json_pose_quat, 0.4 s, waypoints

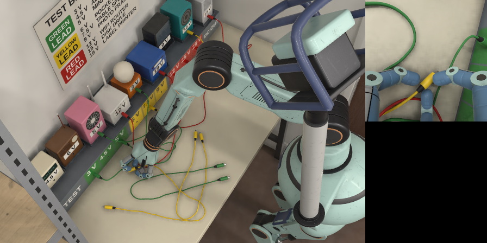R 499 317 7, 33 43 -84, 94 -20 27, 21, tips 0 -19 132, 16 10 132, -15 10 132. Base. Camera -164 806 1541, 34 -41 -84, -83 -55 -7
{"arm": {"position": [0.499, 0.317, 0.007], "rotation": [0.056, -0.720, -0.632, -0.281], "gripper": 0.021, "thumb": [0.000, -0.019, 0.132], "index": [0.016, 0.010, 0.132], "middle": [-0.015, 0.010, 0.132]}, "base": [0.000, 0.000, 0.000]}

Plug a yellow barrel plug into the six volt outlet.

{"arm": {"position": [0.496, 0.310, 0.004], "rotation": [0.056, -0.721, -0.632, -0.280], "gripper": 0.022, "thumb": [0.000, -0.019, 0.133], "index": [0.017, 0.010, 0.133], "middle": [-0.017, 0.009, 0.133]}}
